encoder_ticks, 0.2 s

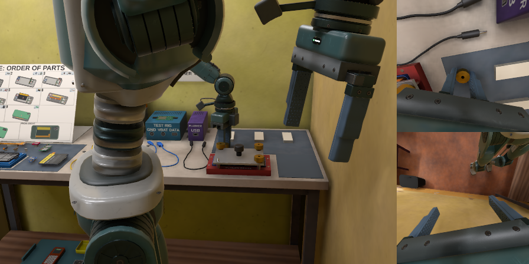R joints 12 133 -15 141 127 -68 28, 224 -331 337, -17 2 -98, -1 100 2, 110. L joints 22 78 -61 95 72 -54 -23, 321 466 15, -1 0 -100, 68 74 0, 27. Torso joints 505. Base. Camera 1 -751 500, 18 93 -33, 98 -20 -3
2184,3559,1881,3648,3491,1276,2368,110,2303,2931,1352,3128,2870,1430,1786,27,505,0,0,2048

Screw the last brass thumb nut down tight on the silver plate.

2184,3559,1881,3649,3492,1276,2368,110,2301,2935,1352,3130,2871,1438,1785,23,505,0,0,2048
